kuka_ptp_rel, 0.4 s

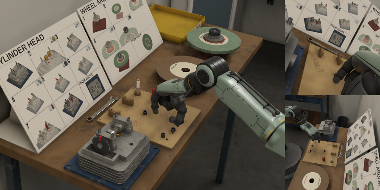R joints 1 3 104 -2 -67 2, 611 4 65, 5 -1 -100, 100 -6 5, 31, tips 22 30 129, 19 106 150, 8 52 90, -13 49 79. Torso joints 774. Camera -163 904 918, 59 -60 -55, -69 -72 5

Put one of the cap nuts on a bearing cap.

PTP_REL {A1 3.45, A2 -1.43, A3 -3.64, A4 -0.59, A5 5.65, A6 1.82}
GRIP(28.4)
SET_thumb({thumb_x -0.1, thumb_y -2.6, thumb_z 0.5})
